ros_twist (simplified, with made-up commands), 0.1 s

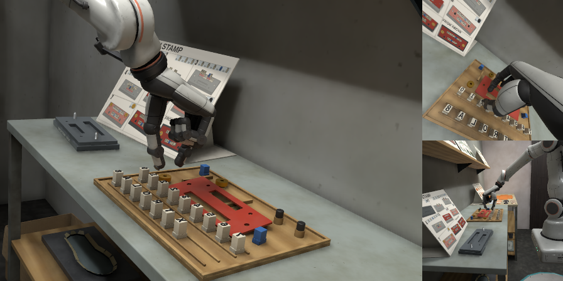R 504 -282 87, 1 -1 -100, 100 2 1, 9, tips 29 43 177, 30 90 178, 7 58 91, -14 54 83, -30 53 78. Base. Camera 16 -1037 388, 58 76 -27, 81 -57 12

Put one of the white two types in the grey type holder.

twist: {linear: {x: -0.017, y: -0.005, z: -0.035}, angular: {x: 0.00, y: 0.00, z: 0.00}}
gripper: {position: 0.008}
thumb: {thumb_x: 0.000, thumb_y: 0.000, thumb_z: 0.000}
index: {index_x: 0.000, index_y: 0.000, index_z: 0.000}
middle: {middle_x: 0.000, middle_y: 0.000, middle_z: 0.000}
ring: {ring_x: 0.000, ring_y: 0.000, ring_z: 0.000}
little: {little_x: 0.000, little_y: 0.000, little_z: 0.000}
cmd_vel: {linear: {x: 0.000, y: 0.000}, angular: {z: 0.00}}
